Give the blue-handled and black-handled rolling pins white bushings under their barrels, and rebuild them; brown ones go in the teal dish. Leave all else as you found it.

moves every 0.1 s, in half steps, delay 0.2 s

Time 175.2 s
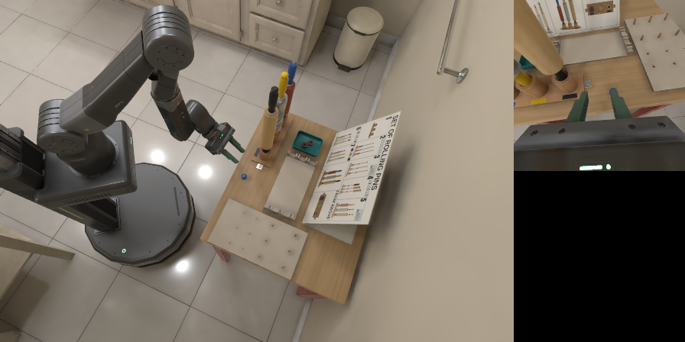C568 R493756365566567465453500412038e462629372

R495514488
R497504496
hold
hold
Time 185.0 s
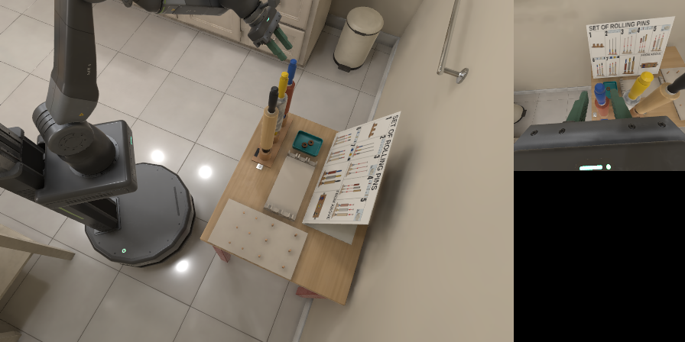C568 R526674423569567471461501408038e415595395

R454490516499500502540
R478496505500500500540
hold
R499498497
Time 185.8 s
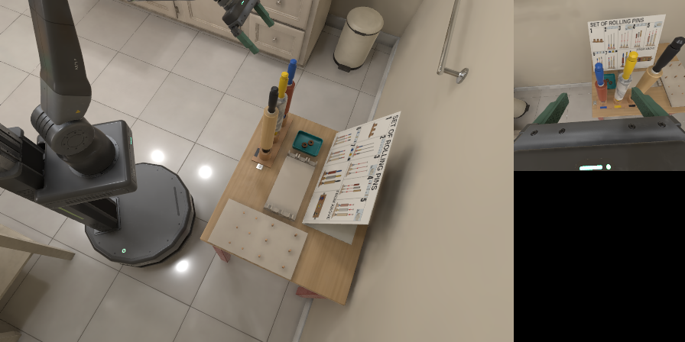C568 R513670429569567471461500408110e408592395

hold
hold
hold
hold
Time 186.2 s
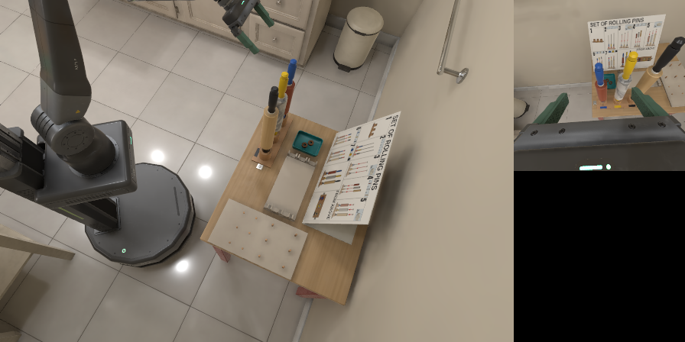C568 R513670429569567471461500408110e408592395

hold
hold
hold
hold
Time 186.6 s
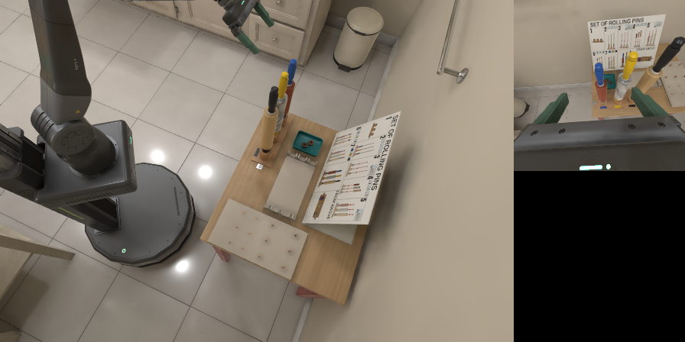C568 R513670429569567471461500408110e408592395

done
